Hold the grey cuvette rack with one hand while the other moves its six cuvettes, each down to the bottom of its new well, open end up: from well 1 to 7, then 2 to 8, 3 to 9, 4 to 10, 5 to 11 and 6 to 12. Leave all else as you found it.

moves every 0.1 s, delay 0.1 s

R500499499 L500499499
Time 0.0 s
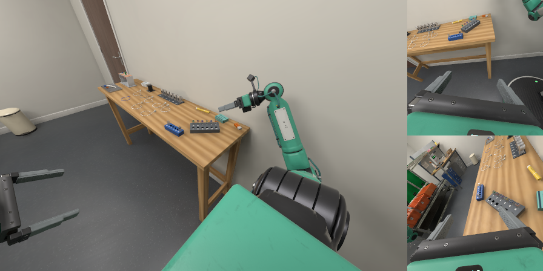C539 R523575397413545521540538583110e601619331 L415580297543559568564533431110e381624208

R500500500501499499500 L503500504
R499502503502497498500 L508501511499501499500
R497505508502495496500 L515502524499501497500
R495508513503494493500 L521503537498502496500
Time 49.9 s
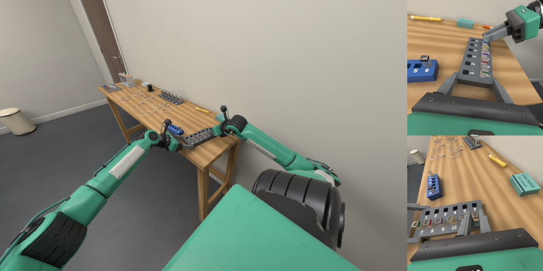C539 R510614409453559565581500559019e610612325 L479621390569552550559499419080e415592273

R500492499
R500486499
R500481499e502489509
R500478498500499500500
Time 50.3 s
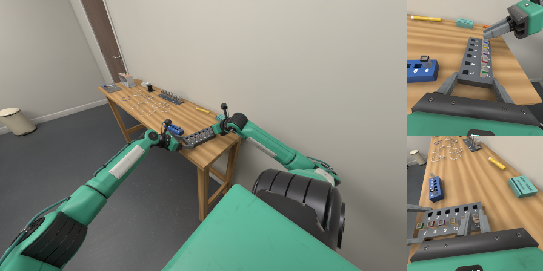C539 R510610409453559565581500558019e610611326 L479621390569552550559499419080e415592273

R499480498499495499500
R498484498498491499513
R498489497498487498500
R498494496498483498518 L499497498
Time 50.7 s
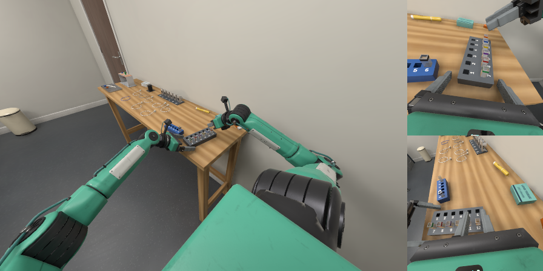C539 R510603408448561559575500566032e611606330 L479622390569552550559499419110e415592273

R496498496498481498500 L495494495
R495499496498481497513 L491490492
R495499496498481497500 L485484487
R495499496498481497513 L480479484
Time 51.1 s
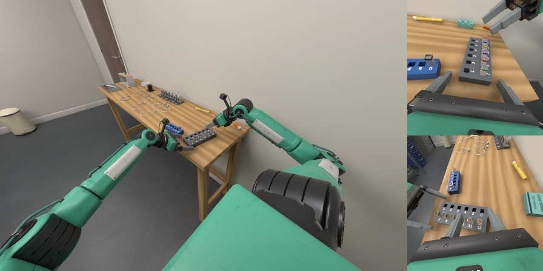C539 R508603407437565541554499584058e612601332 L476619388569552550559499420110e412592271

R494499497498482497500 L478477483
R494499497498482496513 L479478483
R494499497499481496500 L484482486
R494499497499481497513 L490488491
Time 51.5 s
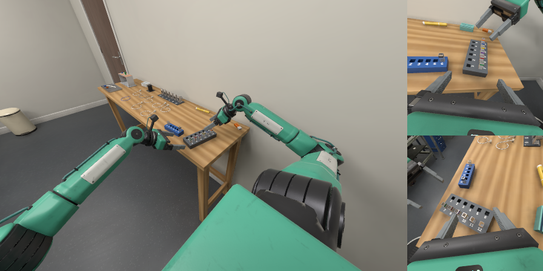C539 R506603406432570521529500596084e611595337 L467610381568552551560500420110e401589266

R495500497499481497500 L496494495e496495499
R495500497500482496513
R494499497500482496500
R494499497500481496500
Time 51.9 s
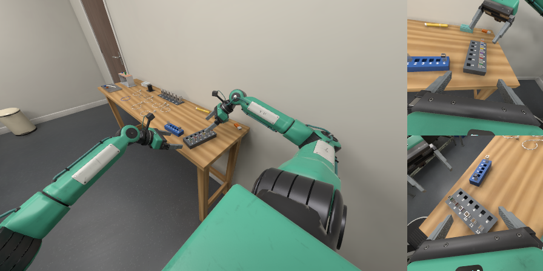C539 R503603405432574501501500600110e609586344 L465608380569553550559500420110e398587264

R495499497501481497500
R496499497501481497500
R498498497501482496500e487424518 L500498498
R500497498502482496500
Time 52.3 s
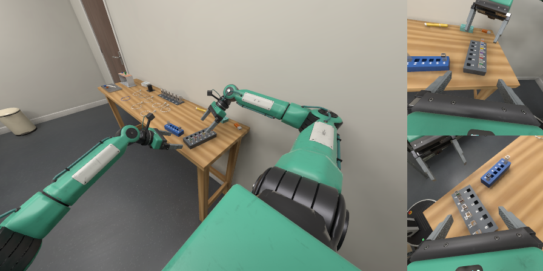C539 R501604405439577483472500596110e605568352 L466608380569552550559499419110e398587264

R499499496502482497500
R499499497502482497500
R499499497502484498500
R499499497501488498500
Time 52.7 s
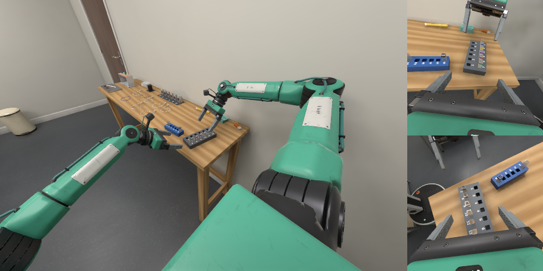C539 R500604404450581470448499585110e597543358 L465608380569552550559499420110e398587264

R500499497501494499500
hold
R501498498500500500500
hold
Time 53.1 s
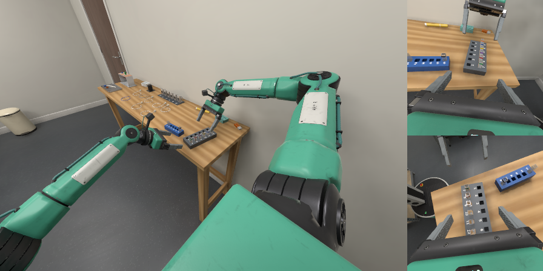C539 R500604404453582467441499581110e593539360 L465608380569552550559499419110e398587264

R500501498
R498511496
R496521494
R493530492
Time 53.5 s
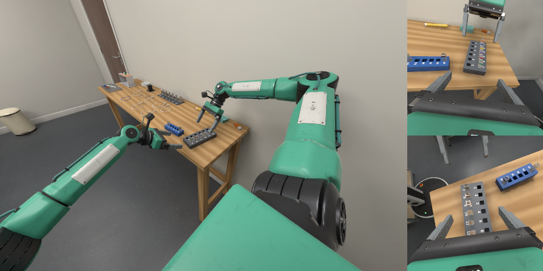C539 R499607403453582466441500581110e592539360 L465608380569552550559499419110e398587264

R492533491500500500483
R494526493
R496517495
R498507497
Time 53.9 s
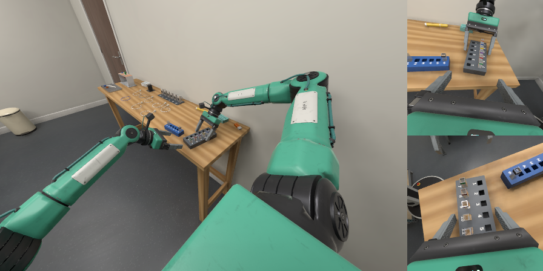C539 R496620401453582466441500581093e588540362 L466608380569552550559499419110e398587264

hold
hold
R500498498500500500460
R500499498500500500460
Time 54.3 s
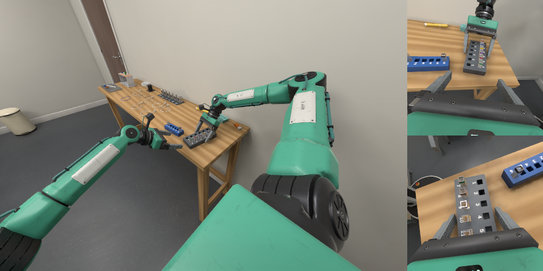C539 R496621401453581466441500581089e587540363 L466608380569552550559499419110e398587264

R501499498500500500460
R501499498500500500490
R501499498500500500490
R500499499500500500490
R501498499
R505496501500502500500
R510495504500506500500
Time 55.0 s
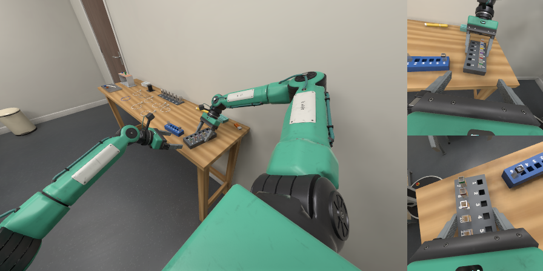C539 R496621401453581466441500581079e587540363 L466608380569552550559499419110e398587264

R515494509501511500500
R518494513501514500500
R517495517500516501500
R513497520500517501500
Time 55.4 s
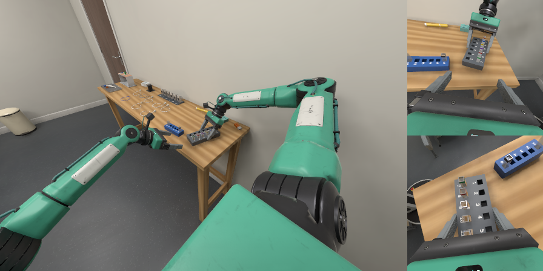C539 R502620405449582474454499589080e595545359 L466608380569552550559499419110e397587264

R508498522500518500500
R503498523500517500500
R498499524500516500500
R494500523501515500500
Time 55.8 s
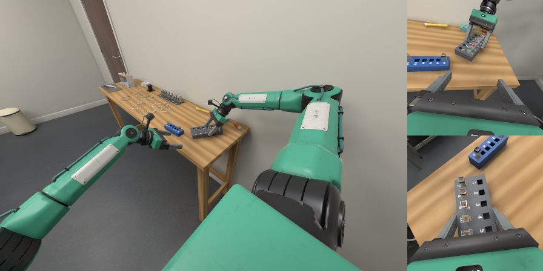C539 R505620414444581486475500597080e598548357 L465608380569552550559499419110e397587264

R494501518501511500500
R496501511500507500500
R498500505500504500500
hold
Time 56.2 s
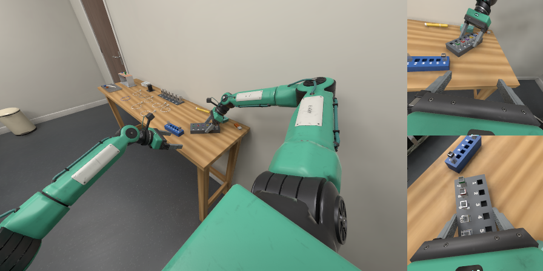C539 R503621423442581497495500600080e593543360 L465608380569552550559499419110e398587264

hold
hold
R500498498500500500500
hold
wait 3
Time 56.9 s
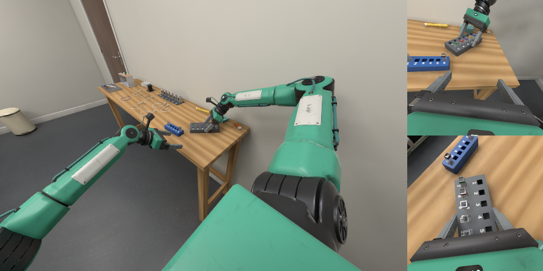C539 R502621424442581498496500600080e593543360 L465608380569552550559499419110e398587264

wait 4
R501498498500500500531
hold
hold
hold
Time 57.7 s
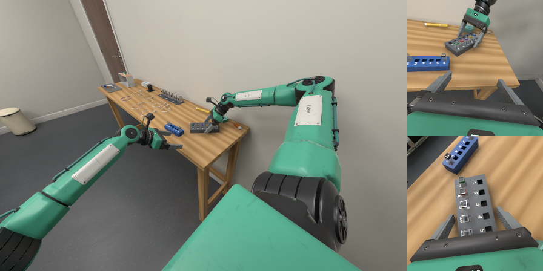C539 R502621424442581498496500600110e593543360 L465608380569552550559499419110e397587264

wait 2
R501495498
R504489498501500500500
R508478498
R511466499
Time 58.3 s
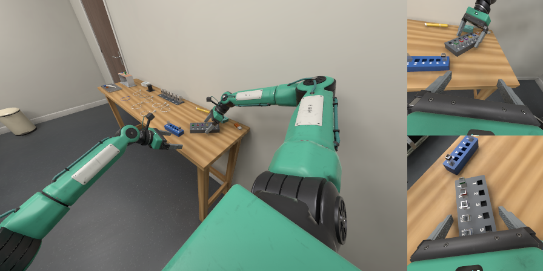C539 R503620424442581498496500600110e594543359 L466608380569552550559499419110e398587264

R513459499
R513458498
R511464498
R509473498
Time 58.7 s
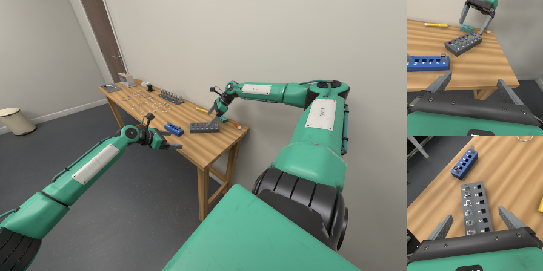C539 R507606425442581499496499600110e600545355 L465608380569552550559499419110e397587264

R506484497
hold
hold
hold
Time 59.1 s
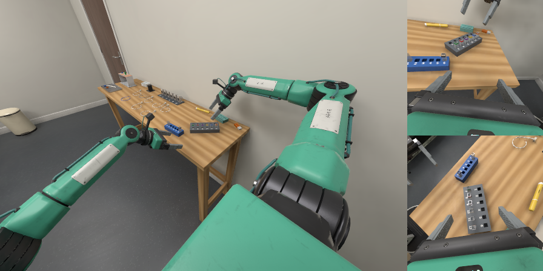C539 R510597425442581499496499600110e602544354 L465608380569552550559499419110e397587264

hold
R501498498
hold
hold
hold
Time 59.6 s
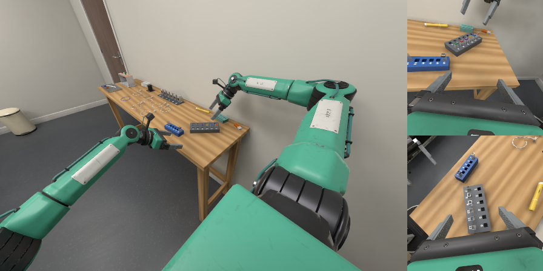C539 R510597425442581498496499600110e602544354 L465608380569552550559499419110e397587264

hold
hold
hold
hold
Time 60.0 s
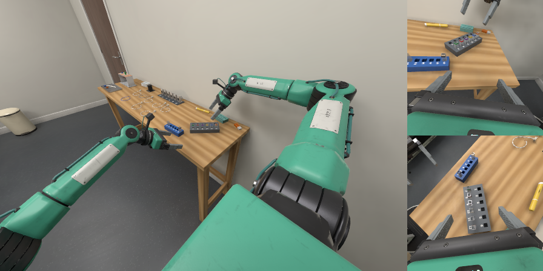C539 R510597425442581498496499600110e602544354 L465608380569552550559499419110e397587264

hold
hold
hold
hold
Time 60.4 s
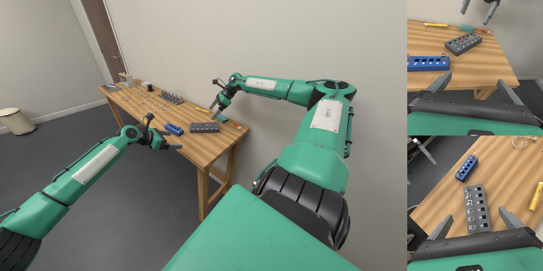C539 R510597425442581498496499600110e602544354 L465608380569552550559499419110e397587264

done
